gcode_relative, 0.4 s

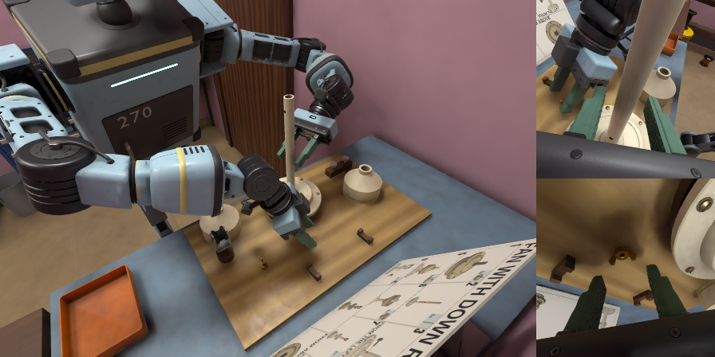R 614 78 59, 34 36 -87, -72 69 0, 47. L 498 145 182, 8 -91 -41, -100 -9 0, 44. Base. Camera 854 -230 575, -58 48 -66, 69 72 -7

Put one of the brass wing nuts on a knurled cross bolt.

T1 G91 G1 X0.1 Y-0.1 Z-14.2 A-0.3 B-0.4 C0.5 S46.5
T2 G91 G1 X-0.8 Y9.2 Z2.9
